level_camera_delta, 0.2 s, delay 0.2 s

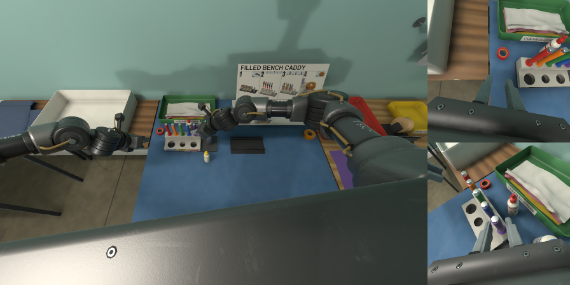R -86 607 434, -64 71 29, 41 0 91, 28. L -317 596 374, 13 82 56, 98 -1 -22, 28. Camera 702, 0 86 51, 100 0 0

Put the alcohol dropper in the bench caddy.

R516484494500500500500 L500500500
